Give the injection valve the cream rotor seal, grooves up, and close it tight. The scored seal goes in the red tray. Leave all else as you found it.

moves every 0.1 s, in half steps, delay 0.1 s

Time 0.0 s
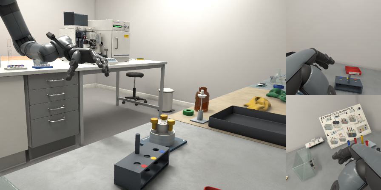C512 R356531350574563524528503404096t517487622i529606624m506607625r482607621e291423342 L456527448516563424406533508096t517513622i529394624m506393625r482393621e360510547

hold
R500504500 L500504500
R500516500e500516500 L500516500e500516500
R500526500e503526500 L500526500e501528502
R500524500e504522502 L500524500e501526502
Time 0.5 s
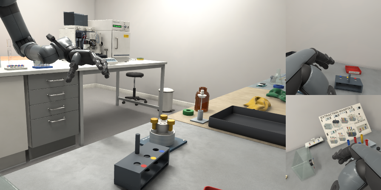C512 R356533350574563524528503404096t517487622i529606624m506607625r482607621e290424342 L456530448516563424406533508096t517513622i529394623m506393625r482393621e359512547

hold
hold
hold
hold
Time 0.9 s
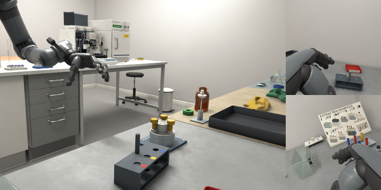C512 R356535350574563524528503404096t517487622i529606624m506607625r482607621e291427342 L456532448516563424406533508096t517513622i529394623m506393625r482393621e360515547

hold
hold
B500500505
B500500515
B500500527
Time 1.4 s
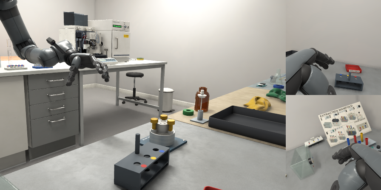C512 R356536350574563524528503404096t517487622i529606624m506607625r482607621e291427342 L456532448516563424406533508096t517513622i529394623m506393625r482393621e359515547

R503500500 L500502503 B500500538
R504500502 L501502504 B500500547
B500500555
B500500562
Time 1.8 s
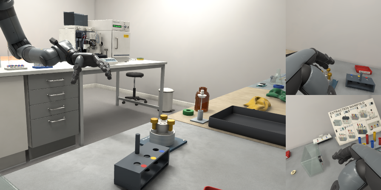C512 R368536355571562531538503408096t517487622i529606624m506607625r482607621e304427340 L456532463524563427406533498096t517513622i529394623m506393625r482393621e350515552

B500500568
B500500573
R501500502 L500500503 B500500577
B500500579
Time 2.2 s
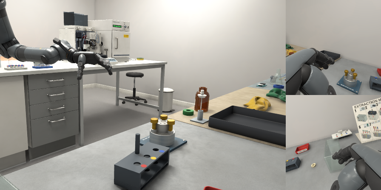C512 R389536367564562545556503417096t517487622i529606624m506607625r482607621e329427340 L454532492538563433408533479096t517513622i529394623m506393625r482393621e332515557

B500500580
B500500578
B500500576
B500500572
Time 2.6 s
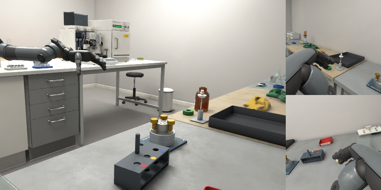C512 R411536388551563559574503433096t517487622i529606624m506607625r482607621e358428346 L443532524553563444416533458096t517513622i529394623m506393625r482393621e310515558

B500500568
B500500561
B500500553
R499500498 L502498499 B500500543
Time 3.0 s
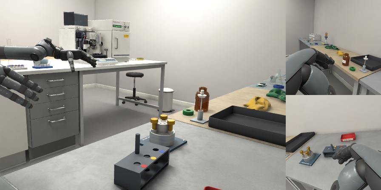C512 R424536409538563568586503450096t517487622i529606624m506607625r482607621e382428358 L428532549564563456426533441096t517513622i529394623m506393625r482393621e290515555

B500500534
L500500497 B500500524
R500500497 L500500497 B500500513
R499500496 L503500497 B501500503
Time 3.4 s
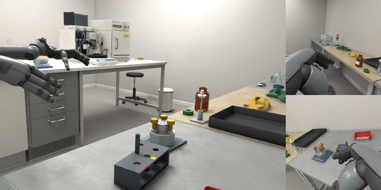C512 R430536422530563572591503460096t517487622i529606624m506607625r482607621e393428366 L418532561568563464433533433096t517513622i529394623m506393625r482393621e281515551

B507500495
R500500500 L500500500 B517500487
B528499480
B537499474
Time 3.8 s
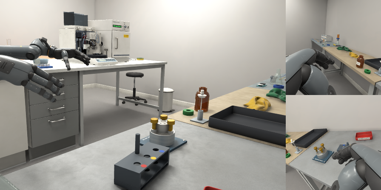C512 R431535421531562572591502459096t517487622i529606624m506607625r482607621e396427367 L421532561568563463433534434096t517513622i529394623m506393625r482393621e284515553

R507502502 L510504502 B545499470
B552498466
B558498460
B563498458
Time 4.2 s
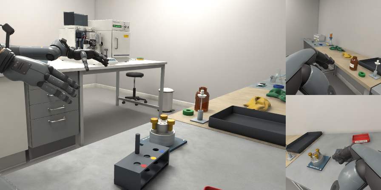C512 R445535420537563569587502451096t517487622i529606624m506607625r482607621e404427368 L448532560564563457427533440096t517513622i529394623m506393625r482393621e310515564

B566497457
B567497455
B567497455
B565497458
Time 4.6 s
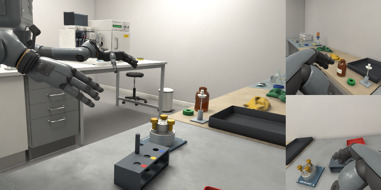C512 R464535414546563563580503439096t517487622i529606624m506607625r482607621e416427369 L486532553558563449420533451096t517513622i529394623m506393625r482393621e350515575

B561497459
B557498463
B551498468
B544499472
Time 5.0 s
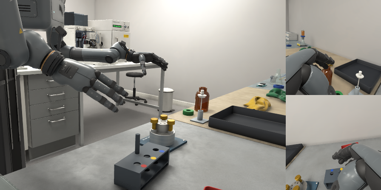C512 R481536407553563557571503430096t517487622i529606624m506607625r482607621e428427368 L521532541551563442414533461096t517513622i529394623m506393625r482393621e388515581

B535499477
B526499483
R496498501 L493496501 B516499489
B507499496
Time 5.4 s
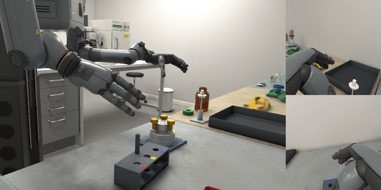C512 R492536402557563553566503425096t517487622i529606624m506607625r482607621e435427367 L541533533546564438411533468096t517513622i529394623m506393625r482393621e411515583

hold
L496498501
hold
hold
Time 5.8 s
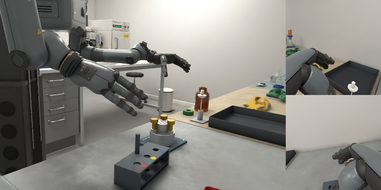C512 R492535402558562552566503424096t517487622i529606623m506607625r482607621e436427367 L542532532546563438411533468096t517513622i529394623m506393625r482393621e413515583

hold
B500500500
Rr501492501
Rr503463497
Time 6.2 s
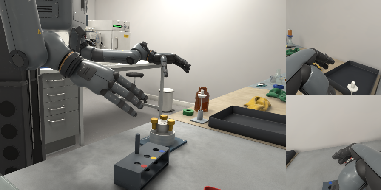C512 R492536401558563552565503424096t517487622i529606623m506607625r482607621e436427367 L542532532546563438411533468096t517513622i529394623m506393625r482393621e414515583

Rr505438472
Rr504445451
Rr502470454
hold
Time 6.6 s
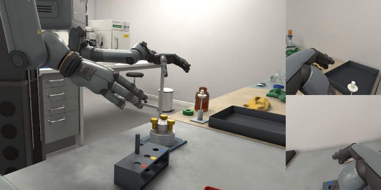C512 R492536402558563552565503424096t517487622i529606623m506607625r487547597e436427367 L542532532546563438411533468096t517513622i529394623m506393625r482393621e413515583

Rr500498492
Rr500500494
hold
R506500500506504500500
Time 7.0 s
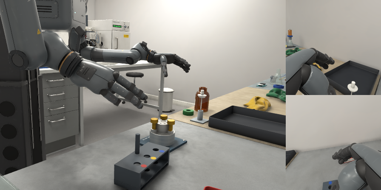C512 R492536402558563552565503424096t517487622i529606623m506607625r487539570e436427367 L542532532546563438411533468096t517513622i529394623m506393625r482393621e413515583

R514498504516512497500
R524496506524522495500
R532496507536530496500
R538496507547538494500
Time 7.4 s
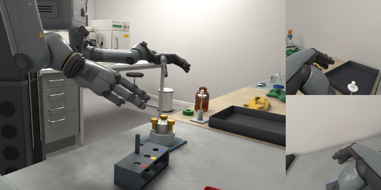C512 R495535402564556553559510420096t517487622i529606623m506607625r487540567e434430366 L542532532546563438411533468096t517513622i529394623m506393625r482393621e413515583

R545496509557546490500
R552494511569552491500
R553496512579556490500
R553498515589560489500
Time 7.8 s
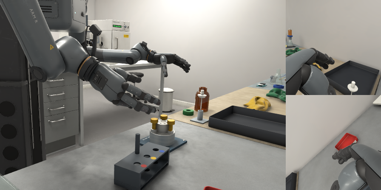C512 R506533404584529547532544416096t517487622i529606623m506607625r487540567e429441363 L542532532546563438411533468096t517513622i529394623m506393625r482393621e413515583

R554502520597564490500e482588497
R553508518607570492500e490590504
R545518512612574495500e494582508
R531528502609578501500e501564510
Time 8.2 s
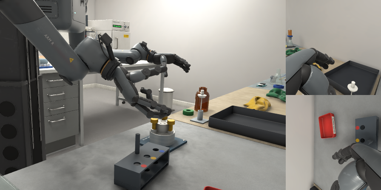C512 R518532406600499509505592460096t517487622i529606623m506607625r487540567e424460362 L542532532546563438411533468096t517513622i529394623m506393625r482393621e413515583

R519536497605580505500e508548509
R508540501600582509500e511540509
R505536515596582510500e513536509
R505530533594580511500e516534510
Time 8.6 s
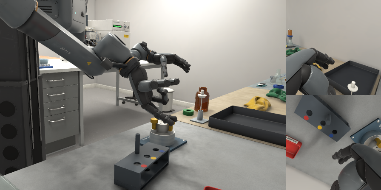C512 R523540404587516454503592539096t517487622i529606623m506607625r487540567e425472364 L542532532546563438411533468096t517513622i529394623m506393625r482393621e413515583

R508522549591576511500e518534511
R507512563588572514500e518532511
R506500571582568516500e519530513
R506494577577562518500e519528513
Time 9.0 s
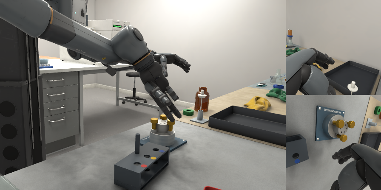C512 R523547413550562440534549580096t517487622i529606623m506607625r487540567e429480367 L542532532546563438411533468096t517513622i529394623m506393625r482393621e413515583

R506486577571556518500e519524513
R505482573564548519500e515522511
R505480567555540521500e515520511
R503478558547534520500e515516511
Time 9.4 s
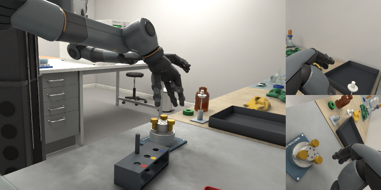C512 R523545431519593469565512575096t517487622i529606623m506607625r487540567e433486369 L542532532546563438411533468096t517513622i529394623m506393625r482393621e413515583

R502480548537528515500e509512508
R502482536529520512500e505510506
R501486523519514510500e504508505
R500494513510508505500e503504503
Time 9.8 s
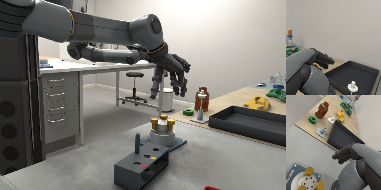C512 R523541443502600495579501562096t517487622i529606623m506607625r487540567e435489372 L542532532546563438411533468096t517513622i529394623m506393625r482393621e413515583

hold
R500500500
hold
hold
R500504500500514500500t500504501i500497501m500496500
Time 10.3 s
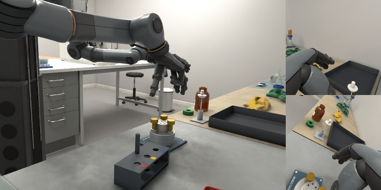C512 R523540445500600500581500559096t517487622i529606623m506607625r487540567e436490372 L542532532546563438411533468096t517513622i529394623m506393625r482393621e413515583

R502508499499532498500t500509502i499491501m500491500
R502512499499544498500t500511501i499489501m500488500
R502514499500550500500t500511501i499488500m500488500
R503514497500552500500t500512500i499489500m500488500
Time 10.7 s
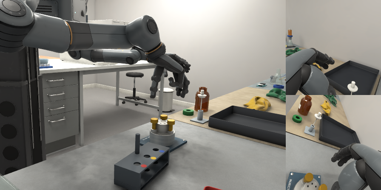C512 R524542444500600500593500536083t517497624i528596625m506597625r487540567e433496376 L542532532546563438411533468096t517513622i529394623m506393625r482393621e413515583

R503516497499552498500t500512500i499488500m500488500
R503514497499552498500t500512500i499488500m500488500
R503514497499552498500t500512500i499489500m500488500
R503514497500554500500t500511500i499488500m500488500
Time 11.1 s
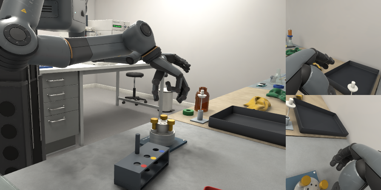C512 R524546443500600500600500497055t517511624i527581625m506582625r487540567e430507386 L542532532546563438411533468096t517513622i529394623m506393625r482393621e413515583

R505514496500554500500t500509500i500495500m500495500
R505514496497552500500t500502500i500495500m500495500e515532548
R503514497497552500500t500502500e518528548
R503516497500552500500t500503499i500496499m500497499e516526552
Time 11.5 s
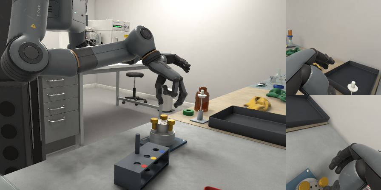C512 R525549442500600499590499457037t517519624i526573625m506574625r487540567e431516397 L542532532546563438411533468096t517513622i529394623m506393625r482393621e413515583

R505514496500552500500t501521495i499489498m500490497r500500498e517524554
R505514496500550500500t500503500i500499500m500499500r500501500
R505512496500548500500t501514497i500494499m500493499r500501498
R503512497500544500500t499491502i501506501m500505502r500500501
